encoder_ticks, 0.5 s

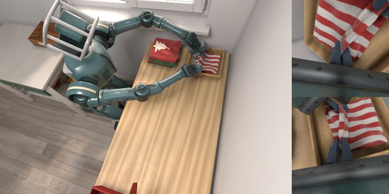R joints 81 -8 -93 30 -67 39 -54, 669 136 48, 36 65 -67, 93 -30 21, 8. L joints 93 23 -112 51 -93 49 -60, 722 229 45, 52 2 -86, -86 7 -51, 2. Torso joints 291. Base. Camera 525 -567 1045, -17 41 -89, 99 9 -14
2965,1957,992,2388,1291,2492,1438,8,3103,2307,774,2623,993,2606,1371,2,291,0,0,2048

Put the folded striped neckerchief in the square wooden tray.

2966,1961,991,2394,1290,2490,1441,28,3102,2305,781,2614,1007,2620,1355,17,291,0,0,2048
